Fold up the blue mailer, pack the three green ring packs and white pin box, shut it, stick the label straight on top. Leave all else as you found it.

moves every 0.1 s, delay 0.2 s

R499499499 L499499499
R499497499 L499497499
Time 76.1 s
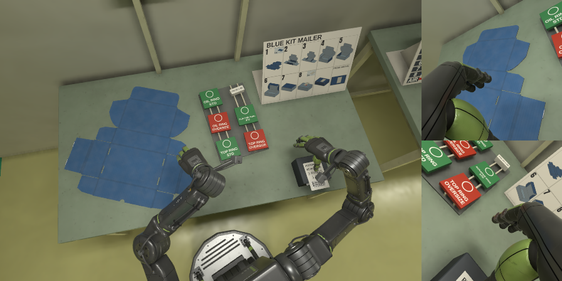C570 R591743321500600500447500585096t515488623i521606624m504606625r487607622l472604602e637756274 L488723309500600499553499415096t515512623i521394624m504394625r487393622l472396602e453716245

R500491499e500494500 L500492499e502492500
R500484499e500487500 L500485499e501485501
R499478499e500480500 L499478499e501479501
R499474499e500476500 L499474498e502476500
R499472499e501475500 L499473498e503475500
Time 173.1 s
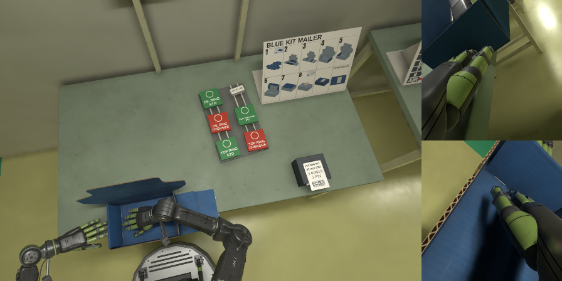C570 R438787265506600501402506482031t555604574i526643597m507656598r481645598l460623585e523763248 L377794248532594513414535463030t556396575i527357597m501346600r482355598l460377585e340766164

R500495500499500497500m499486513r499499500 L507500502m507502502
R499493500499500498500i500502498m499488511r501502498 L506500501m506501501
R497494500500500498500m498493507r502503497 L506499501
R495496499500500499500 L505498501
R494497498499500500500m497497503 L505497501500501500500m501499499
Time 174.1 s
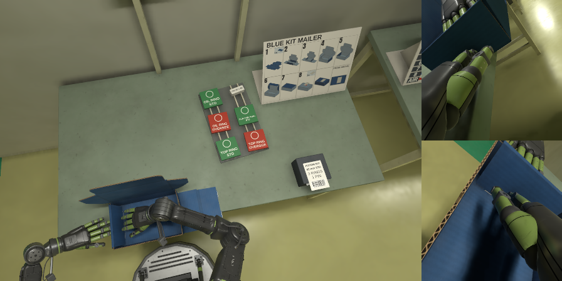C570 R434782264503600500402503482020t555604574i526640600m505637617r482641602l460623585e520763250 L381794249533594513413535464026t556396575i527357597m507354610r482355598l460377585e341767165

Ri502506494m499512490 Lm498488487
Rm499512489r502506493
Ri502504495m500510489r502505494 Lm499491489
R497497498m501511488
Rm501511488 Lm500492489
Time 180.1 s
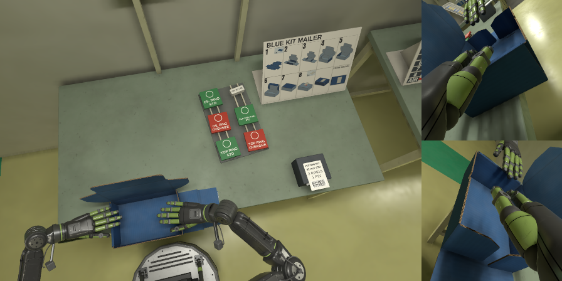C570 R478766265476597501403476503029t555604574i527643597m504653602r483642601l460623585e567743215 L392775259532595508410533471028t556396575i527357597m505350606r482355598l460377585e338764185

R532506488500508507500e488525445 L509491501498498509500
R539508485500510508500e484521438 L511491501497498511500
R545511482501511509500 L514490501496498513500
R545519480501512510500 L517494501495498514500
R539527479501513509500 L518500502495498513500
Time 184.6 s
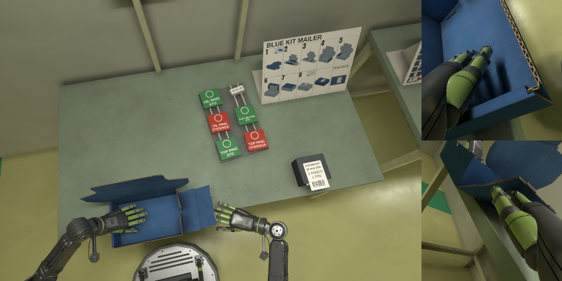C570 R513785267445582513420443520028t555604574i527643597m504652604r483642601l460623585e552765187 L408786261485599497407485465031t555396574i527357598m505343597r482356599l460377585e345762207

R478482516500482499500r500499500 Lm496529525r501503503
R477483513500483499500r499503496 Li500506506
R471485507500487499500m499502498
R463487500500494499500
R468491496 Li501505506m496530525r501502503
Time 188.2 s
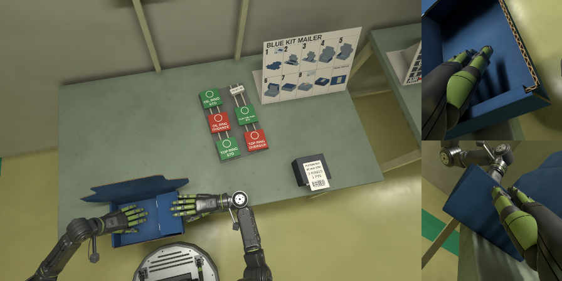C570 R477784276431573494428431488033t555604574i529650589m505655599r481647593l461626581e541772214 L407786261485599497408485465032t556396575i526356596m504342596r482354596l460377585e345763207

R497512503m497494508 L496506498494499509500
R496512503i495489513m497493508r499496505l499495505 L498498499495499507500m499531526
R495512503i495488513m497493508r500496506 L499492500497499505500
R496513502496501494500i495488514 L501483500498499502500i499498498m501527520
R497513501i495488514m497492509r500496506l501496504 L507471499499501498500i499497497m502522514
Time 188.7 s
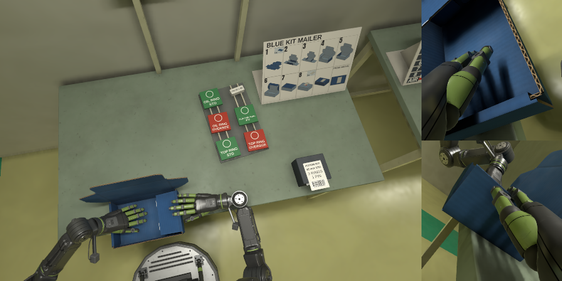C570 R476784276431572494429431489032t555604574i528647592m505655600r481646594l459622585e541772214 L408782261485599497408485465023t556396575i528359600m502356611r482355597l460377585e345762209

Rm498492509r501495506 L515463500500502495500m502506504
Rm498492509 L523463502500502493500m502482488
Ri496487514m498492508r501495506l502497504 L530474504500502495500i499499499m501476483
Rr502495506l502498504 L538489507499501498500e530502525
Ri495487514 L534503508499500499500i500499499m500490491
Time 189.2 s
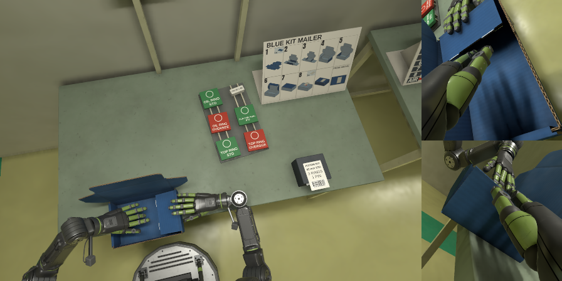C570 R476784277431572494429430489031t555604574i527646593m504654602r481645596l459621586e541772214 L417767260494600498406493467021t556396575i527356597m504364617r482355597l460377585e348760216

R497515501i495486514r502495506l503498503 L516515505i500499499m500493493
L502523502
Ri495485515r502495507l502498502 L499525501
R497515500i495485514l502499501 L503525503
R496515500i495485514r502495506 L507524504
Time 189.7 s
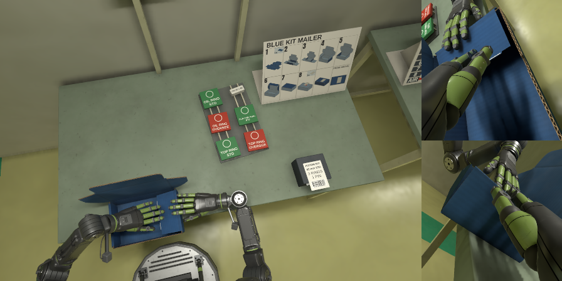C570 R476784277430572494429430490029t555604574i527644595m504651604r482646596l460621588e541772214 L428773262495600497406494467031t556396575i527355595m504345600r482355597l460377585e357763219

Rm498495505r502492509l502499500 L511521504
Ri495485514m498496504r502491510l502500499 L513517504m500503504
Rr502490511l503500500 L514515504
Rm498498503r502490511l502501499 L513515504m500503503
Ri495487512m498498502r502492508l502502499 L510514503m500501501
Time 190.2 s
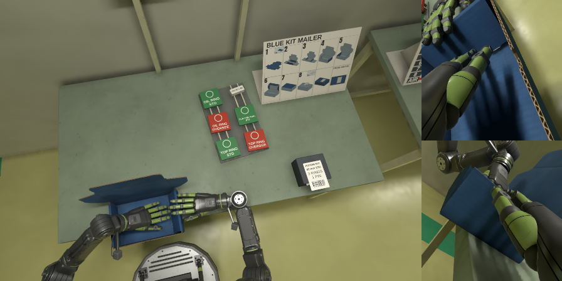C570 R475783277430571494430430490027t555604574i527642598m504649606r482646596l461620588e541772214 L434783263495600497406495467030t556396575i527355595m504346602r482355597l460377585e361767217

Rm499500500r503489510l502502498 L508514499m500500499
Ri495488511r502493507l502503497 L507515497498501503500m500497497
Ri495489511m499501499r502489510 L507516496
Rm499501499r502492507 L507517496496502507500m503497497
Ri495490510m499502499r502488510 L506516497495502508500m504495495
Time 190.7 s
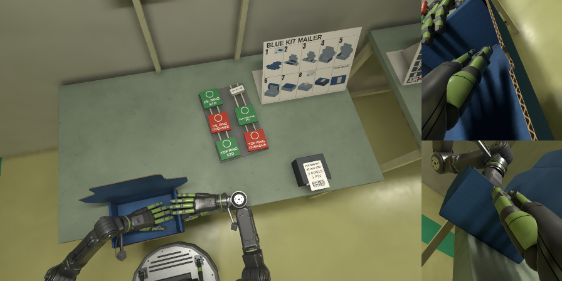C570 R475783277429571494430429490027t555604574i527642598m504651605r483646596l461620588e540773214 L436787263500600501406500466028t556396575i527355595m500351606r482355597l460377585e361769214

Rm500502499r502492506l501503497 L505516498494502510500m505496496
Ri495489511r501492506 L504516498493503511500m506496496
Rm501499501r501494504l500503497 L503514498493503511500
Ri495487513r500497502 Lm507499499
Rm501497503r500497503 Lm508499500
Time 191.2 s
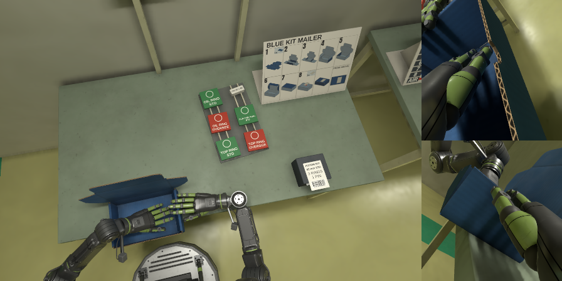C570 R475784277430571494430429491032t555604574i527645595m503656599r483642599l461622586e540773214 L435789262498600501406499465031t556396575i527355595m498344598r482354597l460377585e360770212

Rr500499502 Li500502502
Ri495486514m502496504r500497504 Lm509500501
Rm502496505r500498503l500501498 Li500501501m510502503r500502502
R498512500m502495505r500497504 Li500502502m510503504
R498507500499499494500m502495505l500503496 Lm511503503
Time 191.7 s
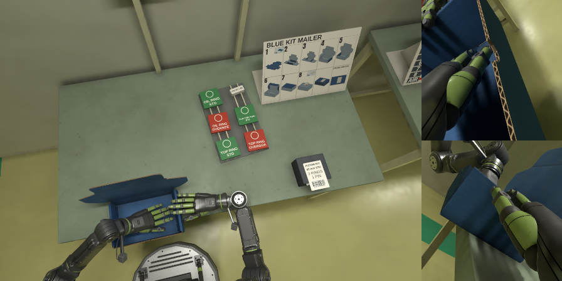C570 R475784277430571493430429491032t555604574i526645595m504657598r483643598l461623586e540773214 L435789262498600501406499465031t556396575i527355595m499344598r482354596l460377585e360770212

R499501500499499496500i496486514m502494506 Li500503503m512503504r500502502
R499496501500500497500m502495504r500497504l500502497 Lm512503504
R508494502500500496500i497488510m502497501r500501500l500499502 Lm513503504
R524494504500499492500i499494505r500504497l500498503 Lm514505506
R537494505500498488500i500498502m499502496r500504496 Lm514506507
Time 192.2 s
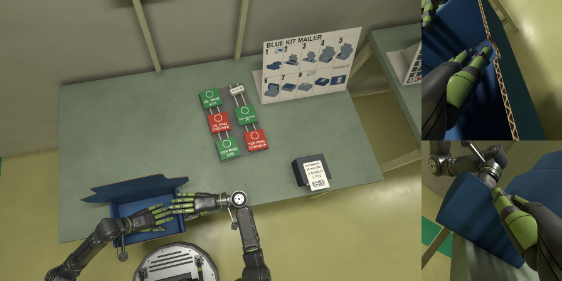C570 R476781277430571493430430491023t555604574i523634606m506649607r483641602l461625582e542772214 L436790262498600500406498465033t556396575i528355594m501342595r483353595l460377585e361770213

R542496506500498486500i501499500m499504496
R538503504501498485500i501499501m499502499 Lm512508509r497504505
R527513501502499483500i502500500m499502499 Li497504505m512509510
R514521497502499482500i502507494 Lm511510511r497505506
R503525493502499483500i502506494m500501499r500500499 Li497505506m511511513r496506507
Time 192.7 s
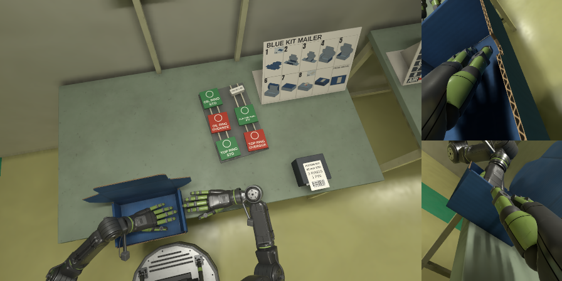C570 R495782278450586493415449488025t555604574i524635606m505652603r483644598l461623585e552763217 L437790262497600499406497466034t556396575i529354593m505340594r484352594l460377585e362770214

R497521493502500487500i501506494 Lm511513514
R497511496i501504495 Li496505507m511514515r496507508
Li496506507m511514515r496507508
R495503499500499497500 Li496506507m511514515r496507508
Rm502497504 Lm511515515
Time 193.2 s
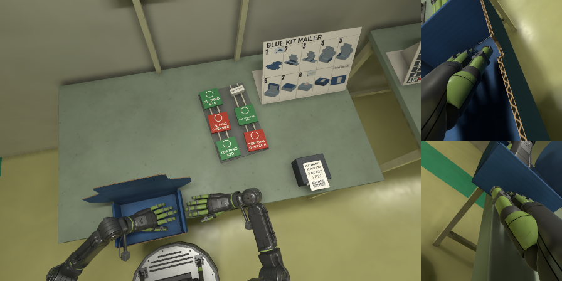C570 R497791276464593495408464487031t555604574i526643598m503656599r483644597l461623585e554761215 L437789262498600500406498466032t556396575i528355595m504342596r483354596l460377585e362770214

Rm502496504 Lm511516516
L497511496495501509500m511516517
R494501498m502496504 L499506496496500507500m511516517
R493501498m502496504 L500502497496500506500m511519518r496506506
R493501498m502496504 L502499497496500504500i497504504m510515514r498506505
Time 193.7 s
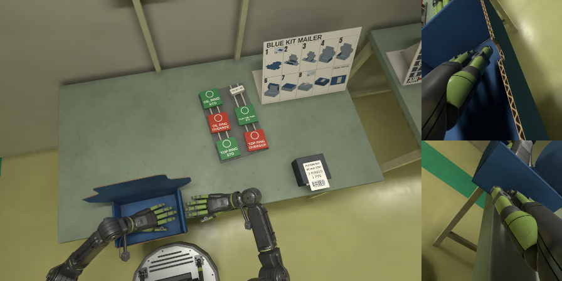C570 R496791276465593495408464487029t555604574i527643597m504653602r483644597l461623585e554762215 L438788262498600500406498465029t556396575i526358599m505345600r481357600l460377585e362770213

R493501498m501497504 L504497497497500504500i499504503m508515514r499501501
R493499498500500498500 L505499497497501503500i502497496m506515512r501497497
R493499498500500499500m498499501 L506500498498502503500i503494494m506509507r502494494
R493499498500499500500m497502498 L506502498498502503500m505505503r503496495
R492499498m497504497 L506502498498502502500m505502500r502497497
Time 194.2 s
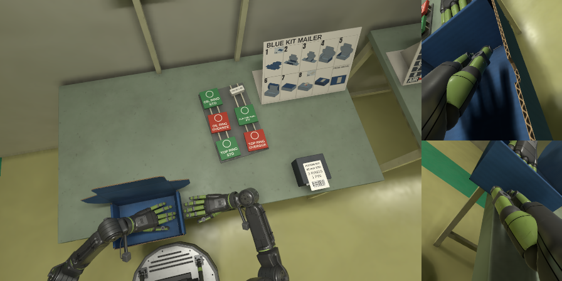C570 R494791276465594495407465487027t555604574i527644597m507647608r483644597l461623585e553762215 L440785262500600500407500463023t556396575i525359599m509358613r480358601l460377585e364770215

R491499497m497506495 L507501499i501498498m504500499
R491499497m496506495 L508501499498503502500i502496495m504497497
Rm497509490 Lm503494495
Li503495493m502493494r501501500
Rm497510489 Lm501492493
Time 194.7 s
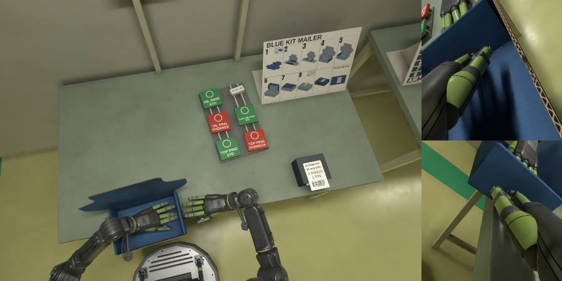C570 R493790275464593494408463487025t555604574i527644597m505644612r483644597l461623585e553762215 L442785263501600499407501464021t556396575i525360600m512359613r482355598l460377585e365770216

R494499498500500499500m497510489 Li504496495m500491492r500499498
Rm497510489 Li504495495m499490491r500499499
Rm497510488 Lm498490490
R496498499m498510488 Lm497490490
R496498499500499499500m500511487 Lm496490489
